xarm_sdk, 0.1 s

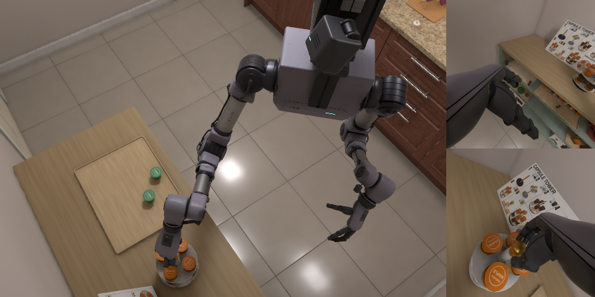R 573 -387 191, -2 -1 -100, 100 -8 -2, 34, tips 15 22 124, 23 71 125, 5 71 125, -12 42 61, -27 38 56. L 356 142 208, -2 -72 -69, -95 -20 23, 96, tips 15 12 123, 26 -105 124, 5 -106 125, -16 -106 122, -40 -102 103. Base. Camera 928 -177 1614, -49 -7 -87, -18 98 2
right.set_servo_cartesian([573.2, -387.3, 190.8, -179.1, 0.8, 85.5])
right.set_gripper_position(301)
right.move_thumb(14.7, 22.1, 124.5)
right.move_index(22.6, 71.0, 125.0)
right.move_middle(5.0, 71.1, 125.1)
right.move_ring(-11.5, 41.5, 61.2)
right.move_little(-27.1, 37.7, 56.0)
left.set_servo_cartesian([356.4, 142.4, 208.1, 161.3, -43.0, -65.4])
left.set_gripper_position(850)
left.move_thumb(15.0, 12.0, 123.1)
left.move_index(25.9, -105.4, 124.4)
left.move_middle(5.0, -106.2, 125.3)
left.move_ring(-16.1, -106.3, 121.7)
left.move_little(-39.7, -102.0, 103.2)
base.move(0.0, 0.0, 0.0)

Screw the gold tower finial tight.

right.set_servo_cartesian([573.4, -387.3, 192.8, -179.6, 0.3, 115.0])
right.set_gripper_position(306)
right.move_thumb(14.6, 21.9, 124.5)
right.move_index(22.4, 71.5, 125.0)
right.move_middle(5.0, 71.8, 125.1)
right.move_ring(-11.5, 40.4, 65.0)
right.move_little(-27.3, 37.6, 58.5)
left.set_servo_cartesian([356.6, 142.6, 208.3, 161.4, -43.0, -65.4])
